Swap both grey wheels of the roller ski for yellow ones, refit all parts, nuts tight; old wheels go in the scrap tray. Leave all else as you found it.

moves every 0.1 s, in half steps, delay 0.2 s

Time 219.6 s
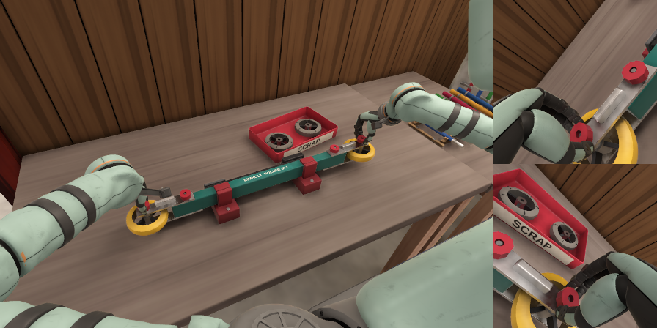C542 R593633426500600499487501599020t513523604i517556606m503555605e662600368 L445633359500600498513498401019t513476604i518444605m504445605e438565267

R502496498502536500500 L502498500502536500500
R502496498 L502498498500512500500
R502496498500502500500
hold
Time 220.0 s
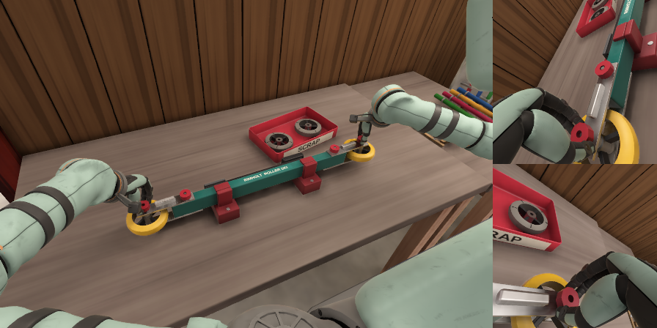C542 R594633426500600500520500598020t513523604i517555606m503555605e657601371 L445633359500600500479500402019t514477604i518444605m504446605e438567267

hold
R500496500t501510497i500491497m500498499 L500498500500498500500t500490497i499508498m500503499
R498494502500498500500t500501500i500499500m500499500 L496498504500496500500t500499500i500501500m500501500
R493494510500494500500t500499500i500501500m500501500 L491498511500494500500t500501500i500499500m500499500
R487496519500492500500t500499500i500502500m500502500 L485498519500492500500t500501500i500498500m500498500
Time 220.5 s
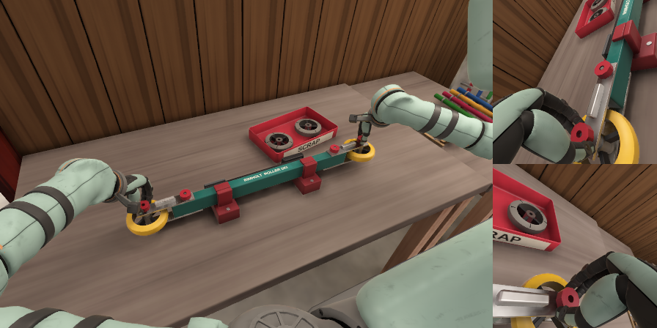C542 R593632426500600500520500598021t512522604i517555606m503555605e656601371 L445633359500600500480500402020t514478604i518444605m504446605e438567267

R488496525500490500500t501501499i500503500m500503500 L488498527500488500500t499500499i500497500m500496500
R494498530500488500500t502502499i500504500m500504500 L492498531500486500500t499499499i500496500m500496500
R504500530500488500500t501503499i500504500m500504500 L502498530500484500500
R514500525500486500500t500505499 L514496527502484502500t501494499m500498500
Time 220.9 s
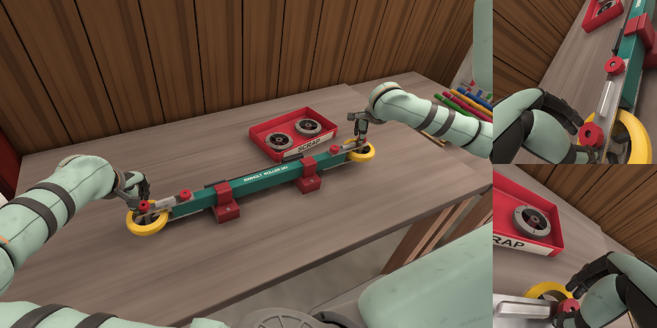C542 R591632430500600500514500599031t512514605i517557606m503557605e654602373 L442633363500600500487500401031t513486605i518442605m504443605e438568271

R523498517500486500500t498506499 L523492519502484502500t503493499
R531498508500486500500t495506499 L531490508500484500500t505493500
R534498496502486500500t491505499 L534492496500484500500t509495500
R531498482502486500500t489500500 L531494484500484502500t510500501
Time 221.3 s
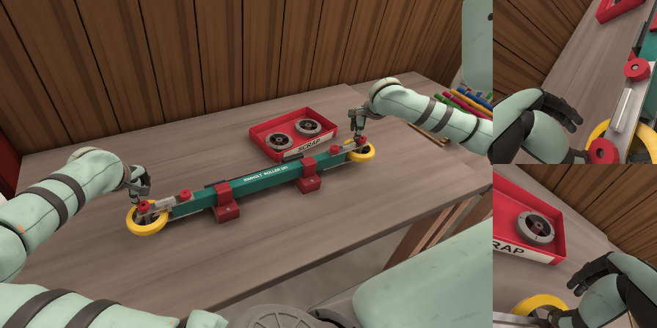C542 R592632435500600499504501600031t520518604i517561606m503560605e656600372 L443633368500600500499500400028t507481603i518439605m504441605e439567275

R520500471500484500500t490495501 L518494473500484502500t509505501
R504498468500484500500t493491502 L502496468502482500500t505507501
R486498473500486500500t497490502 L488500473502484498500t503507501
R477496481500488500500t502496501i500501500 L479504479500484498500t500507501
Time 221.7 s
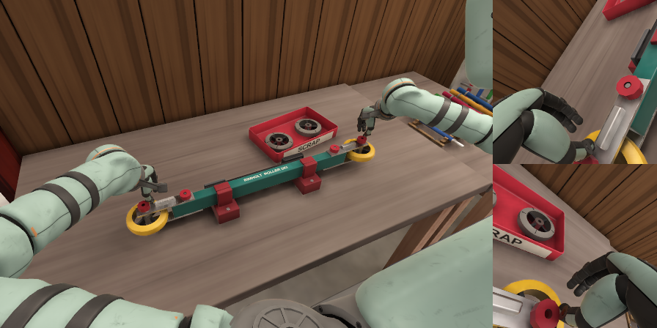C542 R597633431500600500493500600025t509523603i517561606m503560605e662599368 L449632365499600500511500401024t517476603i518439605m504441605e438566271

R473498490500488500500t505499500 L473502490500484500500t498505501
R474496500500486500500t506501500 L472498498500484502500t495503501
R474496508500486500500t508503500 L474498506500484500500
R477496515500486500500t508506500 L477498515500486500500t493496500
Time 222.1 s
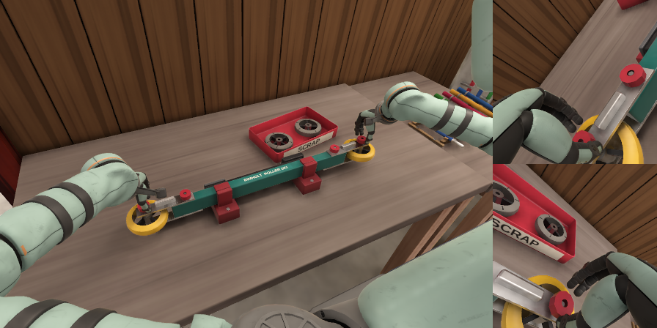C542 R593632428500600500483500599035t507514604i517562606m503560605e661600369 L444633361500600500523500403034t522486605i518439605m504441605e438565269

R486496525500488500500t506509500 L482500525500486502500t492492499
R496498528500488502500t503511499 L492500529500484502500t493487499
R512500525500486502500t500511499 L510496527500484500500t498484498
R525500518500486500500t498509499 L523494521500484500500t503486498e504500526
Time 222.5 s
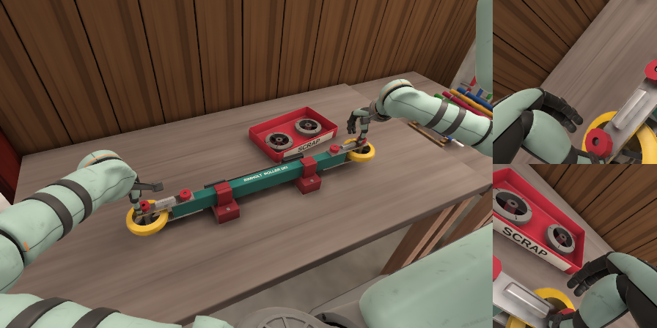C542 R589632431501600500473500596036t517513605i517562606m503560605e658601371 L440633364500600500535500406039t510492605i518439605m504441605e439567273

R532498504500486500500t496504499 L531492508500484500500t506490499e503498518
R534498492502488500500t494501500 L534492494500484500500t508496500e503498512
R525496480502488500500t493496501 L527492482502484502500t508502501
R514498471500486500500t494492501 L516496473502486502500t506506502
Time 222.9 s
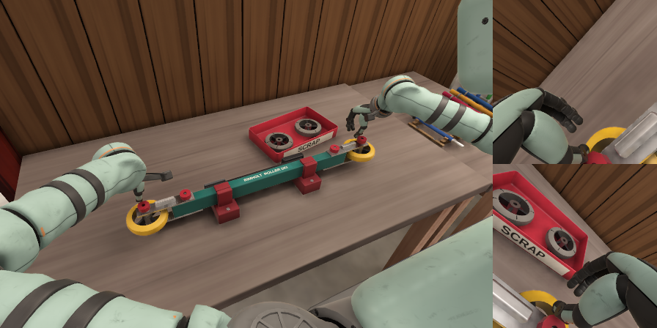C542 R592632434500600499463501593022t518527603i517562606m503560605e662599369 L443633368501600499546499411020t509473602i518439605m504441605e439566277

R500498468500486500500t496488502 L502498470500486500500t503508502
R486498471500486500500t499486502 L490498471500484500500t500509502
R477496477500486500500t502488502 L478500475500484500500t497510502
R471494486500486500500t506492501 L471502482500484500500t494509501
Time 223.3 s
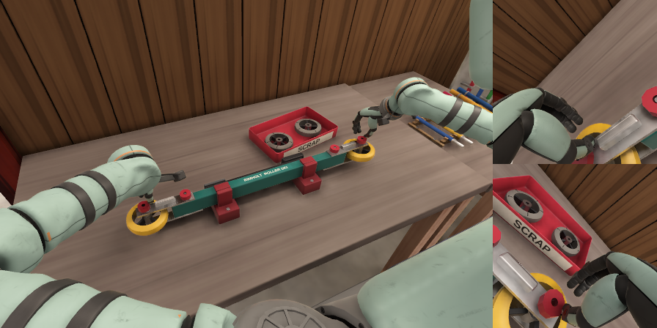C542 R595633430500600500454500589026t507523603i517562606m503560605e666599366 L446632363500600500556500417022t520475603i518439605m504441605e439565274

R470494496500488500500t507497501 L467502492500484500500t492506501
R470494506500488500500t508501501 L468502502498486500500t491500500
R477496515500486502500t507505500 L473500514498486500500t490494500
R487498523500486502500t505509500 L481498521500484500500t493489499
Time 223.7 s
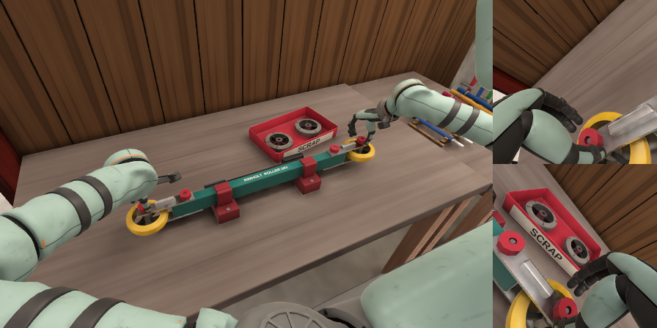C542 R590632427501600500445500584040t510509605i517562606m503560605e662600368 L441632360500600500565500424039t519492605i518439605m504441605e439565273

R500500526500488500500t501512499 L498498526502484500500t498486499
R514500525500488500500t498512499 L510496525500484502500t503487499
R527500516500486500500t495510499 L523494519500484502500t507489499
R534500504500486500500t493506499 L533494508500484500500t509494500
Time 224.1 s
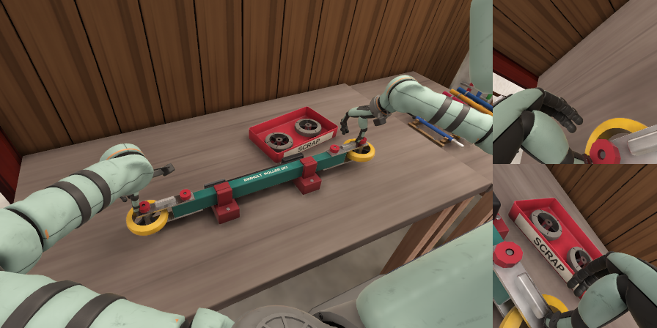C542 R586632432500600500437500578035t521514605i517562606m503560605e660600370 L438633364500600500574500433032t505484604i518439605m504441605e440567279

R533500490502486500500t491500500 L532494494500484500500t509500501
R527498478502486500500t490494501 L527494482500484500500t507505502
R516498471500486500500t491489502 L518496473500484500500t505509502
R504498466500486500500t495484503e507508492 L510496469500486500500t501512502
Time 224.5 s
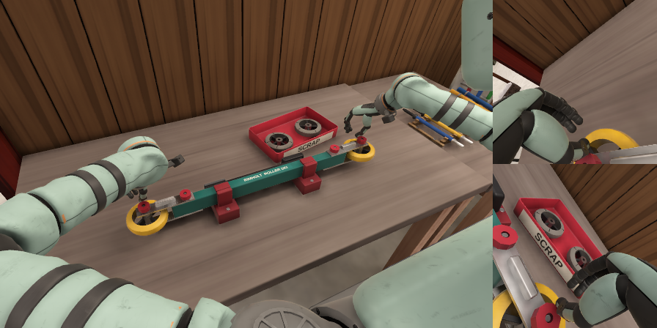C542 R592632432500600500429500571017t515532601i517562606m503560605e664599367 L442633365500600500581500442018t514471602i518439605m504441605e440566282

R504500468t500483504 L508500471500492500500t497513502
R506500472t506485503 L510502475t495512502
R503496482t507492502 Lt493509501
Rt505501500i500499500 L502500496t495503500m500499500
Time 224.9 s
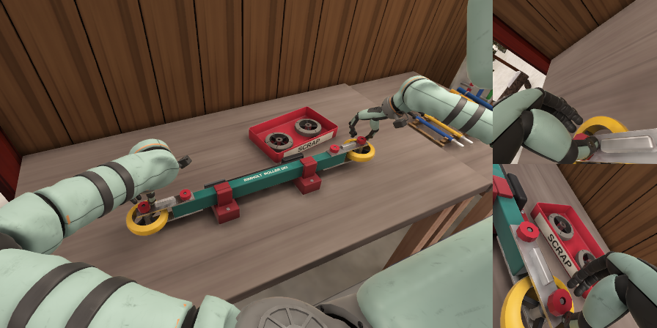C542 R594633427500600500424500565032t506517604i517562606m503560605e668599364 L445633360500600500586500449027t519480604i518439605m504441605e440566280

Rt503505500 Lt497498500
hold
Lt500497500
Lt500498500
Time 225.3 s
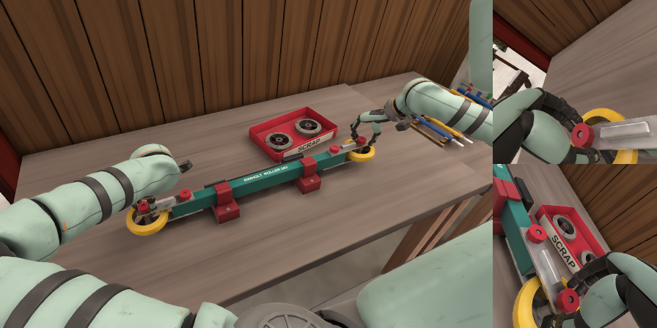C542 R594633425500600500424500565033t512516605i517561606m503560605e668599364 L446633359500600500586500449032t513484605i518439605m504440605e440566280

R496496498 L494496496
R486496503 L484494495
R476494504 L476494496
R474492502 L472496498
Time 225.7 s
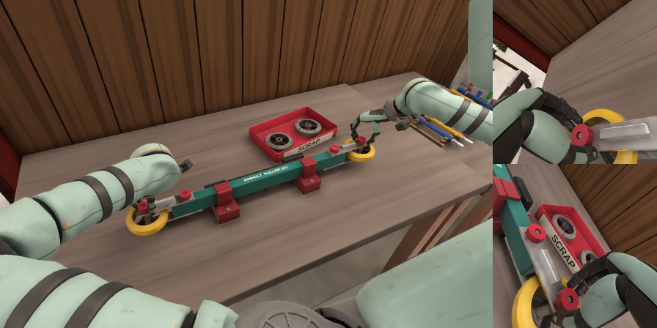C542 R593633425500600500424500565031t512518605i517561606m503560605e667599365 L445633359500600500586500449030t513482605i518439605m504440605e440566279

R474494506t500504499 L470496502t498496499
R473496512t501507499 L473498510t499492499
R481496521t500510499 L477498519t501490499
R494498528t498512498 L490498529t503488499e506502524
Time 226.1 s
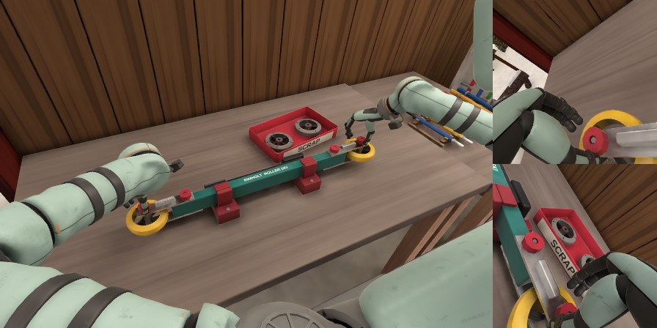C542 R588632426500600500424500565039t514510605i517561606m503560605e662600368 L440632359500600500586500449037t511490605i518439605m504440605e440566278

R510500529t495511498 L506496530t506489499e508500532
R524500525t492509498 L522496527t507493499
R533500512t492504500 L531496514t507498500
R534498496t497498501 L534492498t504501500
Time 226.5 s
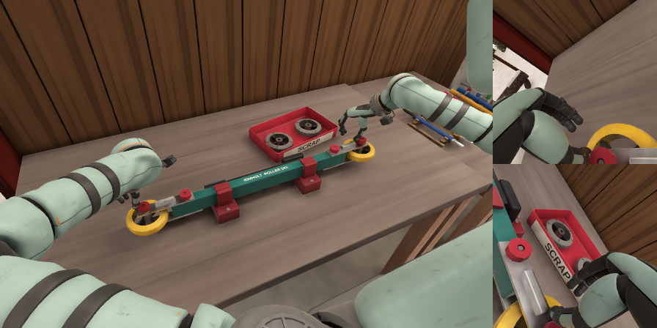C542 R586632432500600500424500566026t516522603i517561606m503560605e660600370 L437633364500600500586500449024t510476603i518439605m504440605e441566283

R525494480t500495501 L527492484t502504501
R512494473t502494501 L516496475t499506501
R500496472t503494501 L504500472t496508502
R490496471t504494501 L492500470t494509502
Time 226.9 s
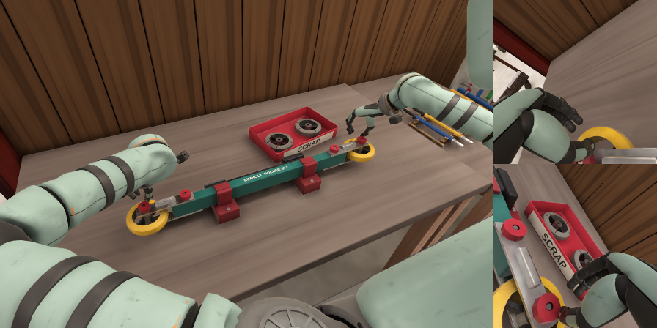C542 R593633431500600500424500565026t510523603i517561606m503560605e665599367 L444632364500600500586500449022t518475603i518439605m504440605e441566283

R482496475t506496501 L482500475t493507501
R475494484t508499501 L473500482t492503500
R473490490 L473496488t492498499
R481482491t506505500 L481488489t494495499
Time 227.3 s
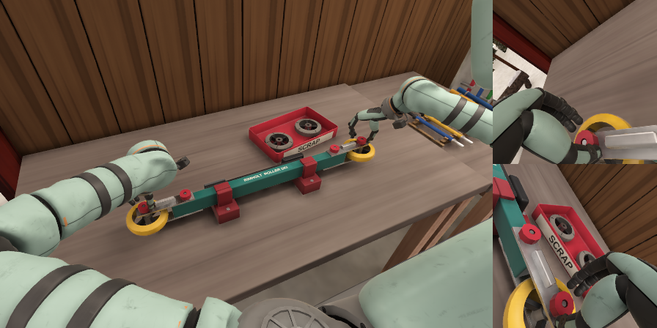C542 R592633426500600500424500565035t510513605i517561606m503560605e665599366 L443632359500600500586500449036t516488605i518439605m504440605e440565278

R497482492500476500500t503506499 L500484494500486500500t497493499
R516488497500434500500t499503499e490504507 L522486501500464500500t502496500
R524494500500406500500t497502500e473508516 L532490506500450500500t504498500
R522498503498396500500e454502529 L529494508498444502500
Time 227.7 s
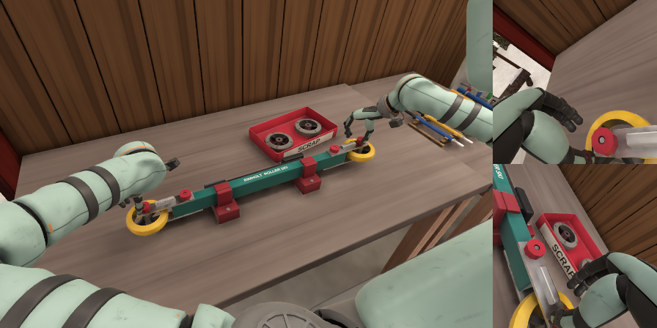C542 R589630425501600500416500554031t516517605i517561606m503560605e664599367 L440630358501600500590500456031t509484604i518439605m504440605e440564280

R518496501500394500500t498500500e438492540 L518500505498456502500
R512496499500394500500 L506506502500480500500
R506496498500418500500 L500510496
R502502496502462500500 L500514494
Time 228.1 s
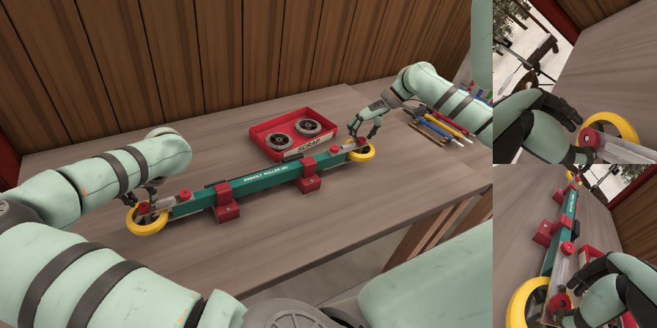C542 R594630426500600500402500478030t513518605i517561606m503560605e653597375 L446630360500600500599500489030t513482604i518439605m504440605e443564290

R502508496502490498500 L500510496
R504510498
R502508498
R500504498
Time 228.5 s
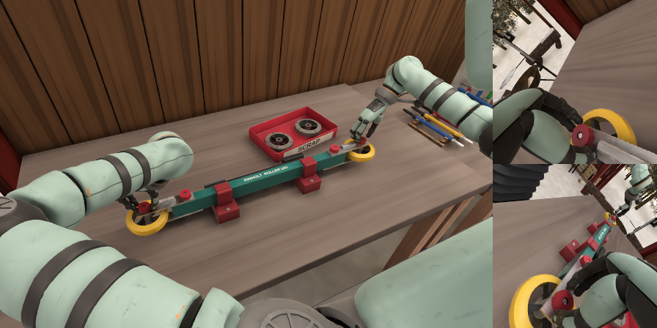C542 R594631426500600500412500452031t513518604i517561606m503560605e649597377 L446633359500600500599500490030t513482604i518439605m504440605e443565290

hold
Rm501502501 L500498498
Rm501503501
R500500498500502500500t500505500i500494500m500497501 Lt500495500i500505500m500504500
R498500496500504500500 L500498498500502500500
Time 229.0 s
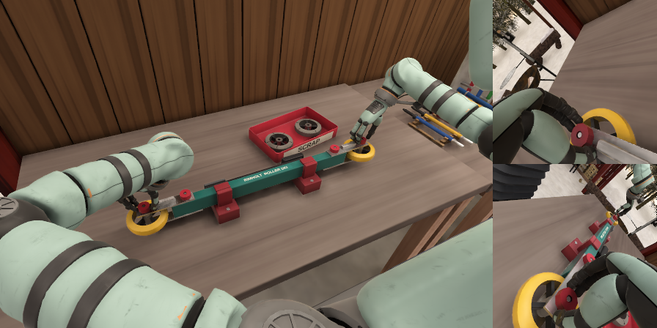C542 R594632426500600500412500452030t513518604i517560606m504559604e649597377 L446633359500600500599500489030t513482604i518439605m504440605e443565290

R498498496500506498500i500496500m500499501 L500496498500504500500i500505500m500504500
R500498496500508498500i500500499m500503500 L502496498500508500500t500496500i500499500
R500498498500510500500t501510497i500491497m500498499 L502496498500510500500t500495499i500505499
R502498498500512500500t502521493i500484495m500494498 L502496498500512500500t501484495i499512496m500505498
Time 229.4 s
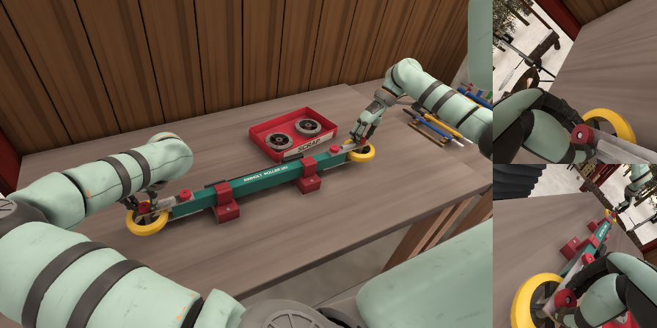C542 R594632426500600500410500456024t513521605i518557606m503556605e649597376 L445633359500600500599500486023t513479605i518442606m504443605e443565290

R500498496500532500500t503529489i499479493m500490497 L502498498502534500500t502474490i499519493m500509496
R500498496500566500500t503521493i499484495m500494498 L502498498502570500500t503473489i499519493m500510496
R502498496500590500500t504522492 L500496496500592500500t502477491i500516495m501508497e482496431
R502498498502596500500t504525491i499483494m501494498 L500496496500600500500t502475490i499517494m501509497
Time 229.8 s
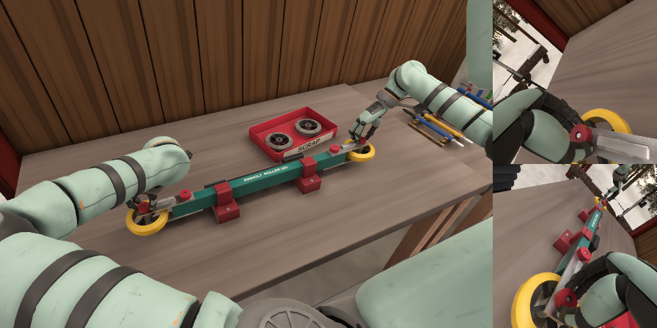C542 R594633426500600500401500483020t512523604i518555605m503554604e656599372 L446633360500600500591500458019t513476604i517445605m503444605e441566283

R500498498502596500500t505527489i499481492m501492497e548500467 L500498496500604500500i499517494
R500498498500596502500 L500498496500604498500
R500498498500594502500t506527489 L500498496500598498500
R500498496500588500500i497481493 L500498496502592498500
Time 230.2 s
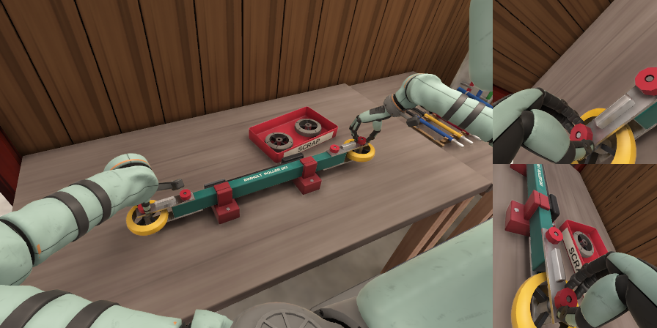C542 R594633426501600500415501553019t511523604i520555605m504555604e667599365 L446633359500600499535499406018t514475604i518445605m503444605e438564269

R500498498500584500500 L498498498502588500500e498522500
R500498498502588500500e473514516 L498496498502592500500
R500498498502594500500 L498496498500598498500
R498498498500596500500 L500496500500602498500t499476489
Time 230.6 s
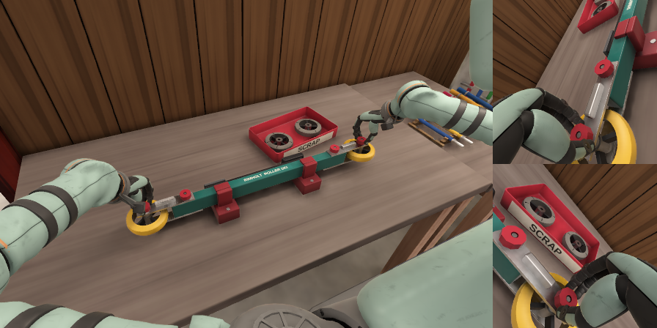C542 R594633425500600500466501594019t513524604i517556605m503555604e666598366 L446633359499600499467499406018t515475604i518445605m503444605e438568268

R500498498500598500500 L502496500502594498500
R500498498500598498500 L502496500502558498500t496476490
R500498500500586498500
R500496500502550498500 Lt493476490
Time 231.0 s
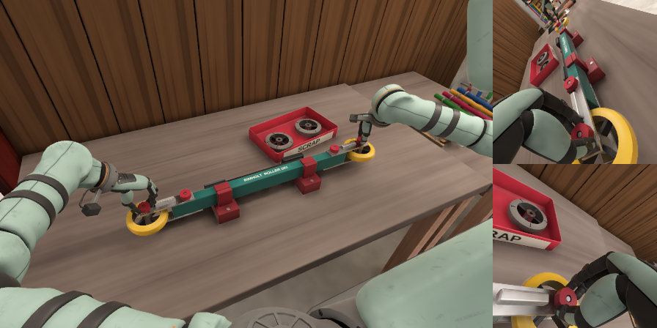C542 R594633426500600499539501592019t513524604i517556605m503554604e653600374 L445633359500600500418500442017t518475604i517444605m503446605e439576278

R500496500502518498500
R500496500500504500500
L504496498500502500500
Lt492476490i500518493m501507497
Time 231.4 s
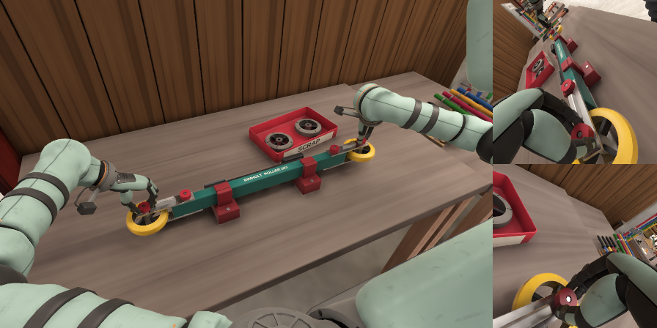C542 R593633426500600500559500581019t513524604i517556605m503554604e648599376 L445633359500600500418500443017t518475604i517445605m503446605e439576278

Rt503519493i500485495m500495498 Lt496483494i500513496m501505498
R502496498t501506499i500496499m500498500 Lt498495498i500504499m500502499
Rt500499500i500501500m500501500 L502494500t501500500i500499500m500499500
R500494498t500499500i500501500m500501500 L502492500t501501500i500498500m500499500
R500490498500490500500t500499500i500502500m500502500 L502490498t500501500i500497500m500498500
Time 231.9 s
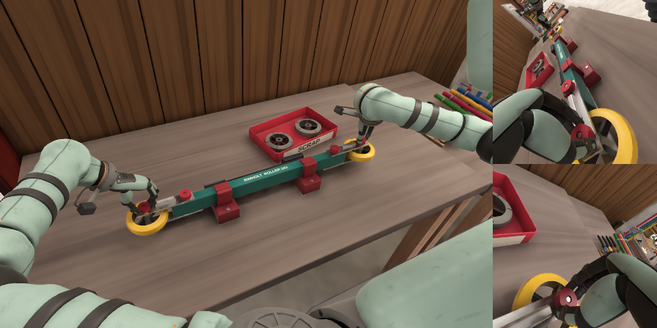C542 R594633426500600500559500581021t513522604i517556606m503555605e648599376 L445633359500600500418501443019t517476604i517445605m503445605e439576278

R502486498498454500500t500498500i500502500m500502500 L502484498t500502500i500497500m500498500
R502486498498420500500t500496500i499504500m500504500 L502480498500490500500t499503500i499496500m500497500
R504490498500406500500i500502500 L502484498498450502500i499496500
R504494496502404502500m501502500 L504494498498414502500t497503500i500499500m500498500
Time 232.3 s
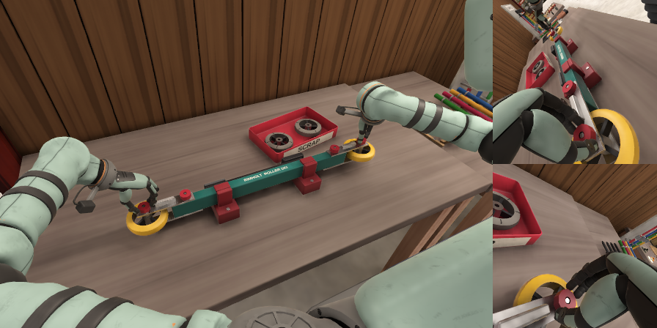C542 R593631426500600499538501593026t512520604i517559606m503558605e654600373 L445631359500600500418501443024t518479604i517441605m503443605e439575277

R502496496502404502500t500499500 L502498498500400500500t496502500
R502496498500406500500 L502498498502400500500m500499500
R502498500500412500500 L504498498502406500500t497501500
R502498502500418502500 L504496500502412500500
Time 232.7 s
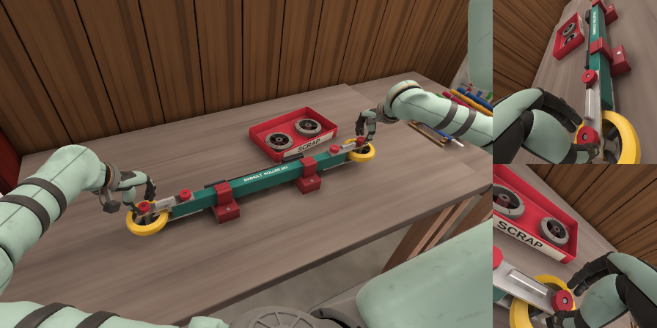C542 R594630425501600500467500594031t512518604i517561606m504560605e666599366 L445630359499600499468498405029t515481604i517439605m503440605e438566267

R502506500500440502500 L502496502500408500500
R502516498500474502500 L498496500500400500500e502500534
R500516498t500501500 L498500500502394502500
L498506500500394502500
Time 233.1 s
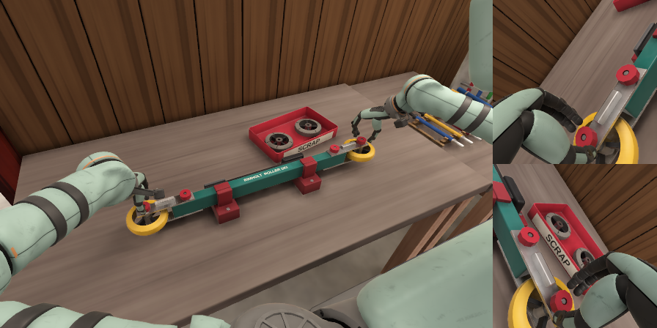C542 R594631426500600500425500566031t512517604i517561606m504560605e668600364 L446630359501600499537498407030t513482604i517440605m503440605e438563269

L498506500500422502500
L500510498500464502500
L502508498
L500502496
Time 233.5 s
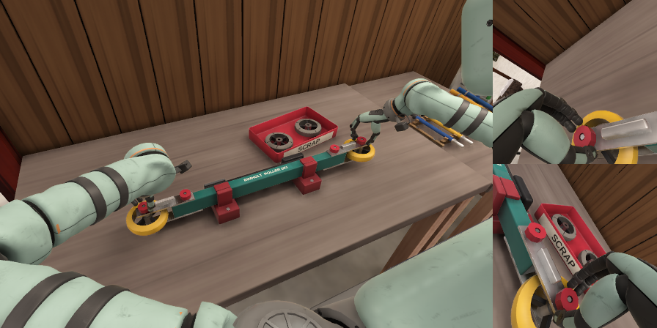C542 R594633426500600500424500565030t512518604i517561606m504560605e668600364 L446632359501600500585500448030t513482604i517440605m503440605e440565280

hold
hold
R502498498
hold
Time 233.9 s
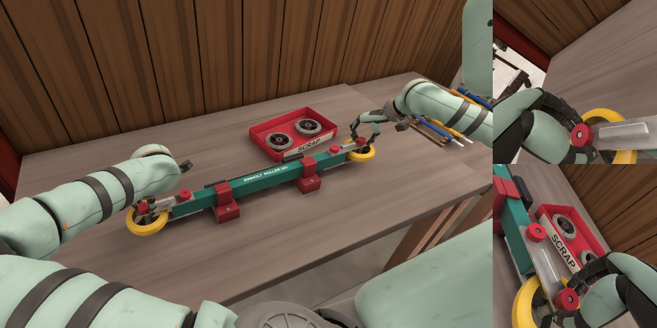C542 R594633425500600500424500565030t512518604i517561606m504560605e668600364 L446633359500600500586500449030t513482604i517440605m503440605e440566280

Rt500503500i500495499m500497500 Lt500498500i501503500m500503500
R500496498500502500500t500504500i500493499m500495500 L502496498500502500500t500492500i501504500m500504500
R500496498500504500500t500504500i500494500 L502496498500506500500t500496500i500504500m500504500
R500496498500506500500t500504500i500501500m500495500 L500496498500508500500t500497500i500499500m500504500
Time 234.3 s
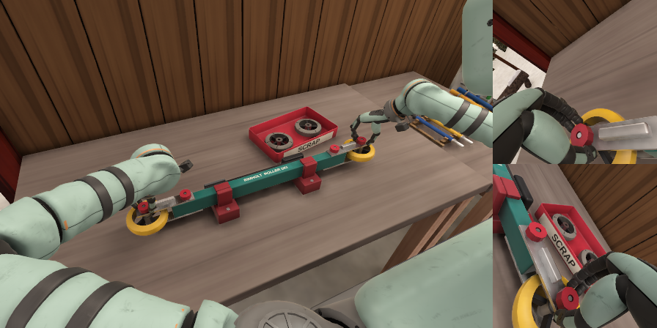C542 R594633425500600500425500566025t512520604i517558605m504558605e668600364 L446633359500600500586500449025t513480604i518442605m503442605e440566280

R502496498500508500500t500499500m500495500 L500496498500508500500t500496499i500504499m500502499
R502496498500512500500t501511497i500492498m500497499 L502498498500510500500t501484495i500511497m500504498
R500496498500520500500t502521493i500485496m500494497 L502498498500522500500t501480493i499514496m501506497
R500498496500542500500e490504501 L500498496500556500500t501481494i499512497e494492464
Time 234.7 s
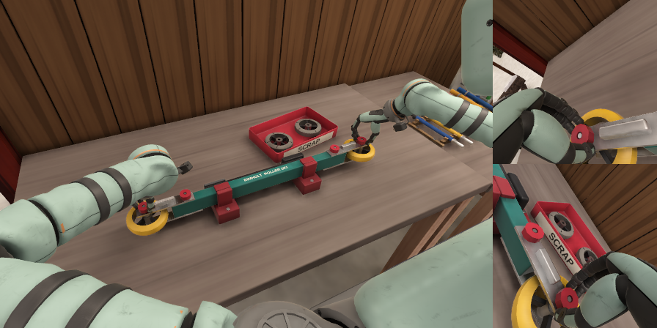C542 R594633426500600500429500571023t512521604i517557605m504555606e668600364 L446633359500600500582500443021t513477604i518443605m503443605e440566279

R502496496500562500500t503521493i499487496m500493497 L500496496500578500500m501507498
R502496498500572500500t503520494 L498496496502554500500t500480493i499513496m500508498
R500498498500574498500t504521493i499486495m500491496 L498496498502520500500t498478491i499515494
R502496500500574498500t504523491i499484494m500490496 L500496498t496475489i500517493m500508497
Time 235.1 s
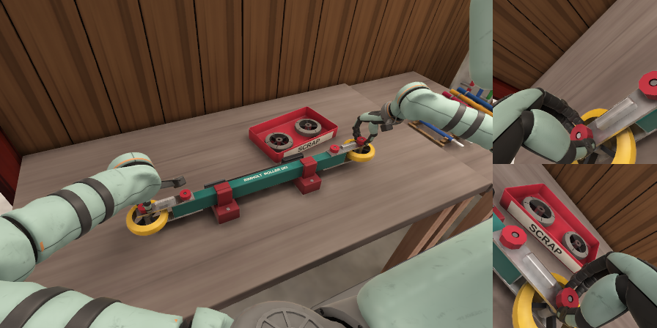C542 R593633425500600500464500593020t511523604i518556605m504556605e666600365 L446633359500600500552500414018t518475604i517445605m503445604e438564271

R502496500502568500500t506526490i499482494m500489496 Li500517494
R502496498502542500500t506527489i498482494
Lt494476489
R504496498t508527489m500488495
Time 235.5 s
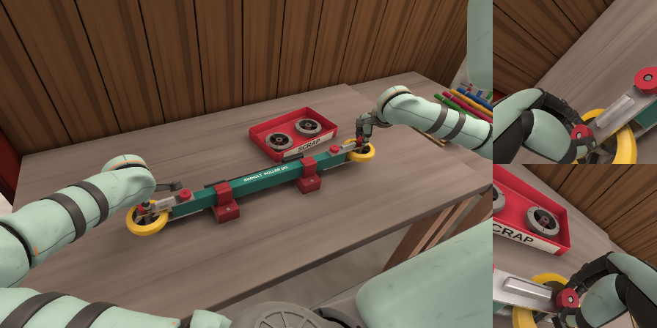C542 R593633426500600500509500600019t510523604i518554605m504556605e659602370 L446633359500600500550500414016t518474604i518445605m503446604e438564271

hold
R504496498500510500500 L500496498500508500500
R504496498498544500500 L500498496500542500500t493476490
R504496498498566500500 L500498496500568500500
